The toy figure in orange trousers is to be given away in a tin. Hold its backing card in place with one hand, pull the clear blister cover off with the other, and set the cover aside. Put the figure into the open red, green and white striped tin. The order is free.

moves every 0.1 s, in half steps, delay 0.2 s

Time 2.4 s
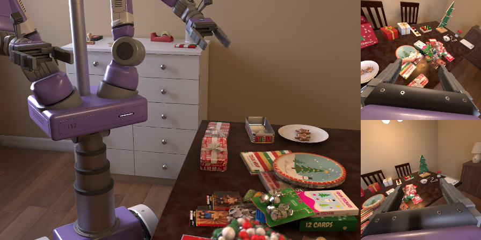C520 R424552502575507434434496425094e353498589 L532561608549550428418497442094e441496671

hold
R509508501501496502500 L507506491497500503500
R522520501502492504488 L520512474495502509500
R539536501502488506500 L533522456491502515500
R555548503501482508480 L544530440486502519500
R564556503502478510500 L546538429484500520500
R567562504504476509479 L543542423485500521494
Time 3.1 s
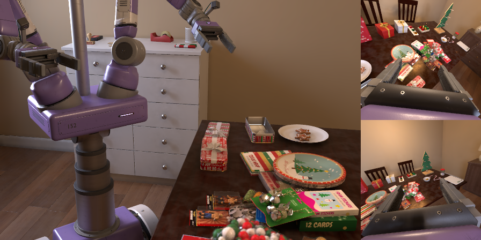C520 R432560502580511442442494419085e356499580 L539566599543549424419484444094e456496669

R567564504502474510500 L538544421487498521500
R567562504502476510492 L536548420489494520500
R568562506505476511500 L528550418493492518500
R568564506505476511491 L522552419494490516500
R567564504502476510500 L518554421495486515500
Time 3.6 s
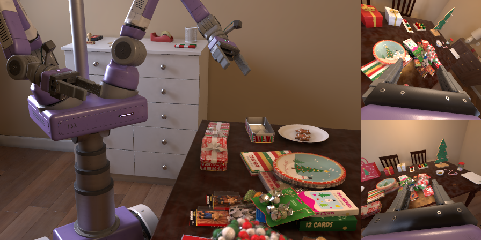C520 R450577504590521462463492407056e367505560 L549579577536549420426463444088e484501660

R565564505502476510492 L513556418500484515495
R565562505503476512500 L506560422504482514500
R565562505503476512491 L498562425506480515500
R559558506502478510500 L495558431510480513500
R550550505503480507500 L492552440511482511500
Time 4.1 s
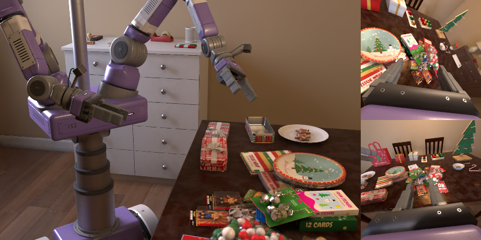C520 R469594505594531485486492401030e380516544 L552595555540554426441453434083e498510642

R545544505503482507492 L490546450512482508500
R547544504501482508500 L488548451514482507500
R552550504501480508500 L483550444517480508500
R556556504504480509491 L479556446519476509492
R561560505504478509500 L476554447523476508500
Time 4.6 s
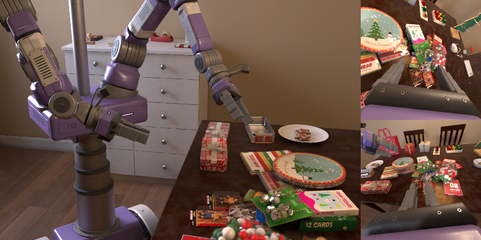C520 R483608506592538503506494400022e392528536 L549609540546567442458458419083e488514611

R561562505502476510486 L471556452525476507500
R562562508503476512500 L468556455526478506500
R562564508502478510500 L468556459526478506500
R560564509501482508500 L467554464526478506500e485564450
R557562511502488506500 L464552467528480505500e501564461
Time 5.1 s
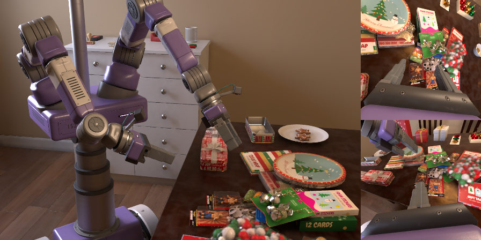C520 R500625508585547524528499404000e411546532 L541625527551581470480477405075e471529586

R550556511 L469546474526482504500e510564467
R541546509 L472538479521484504500e513560475
R529532507 L479526485516488502500e510548483
R518520506 L488514492509494501500e507532486
L495506498504498500500
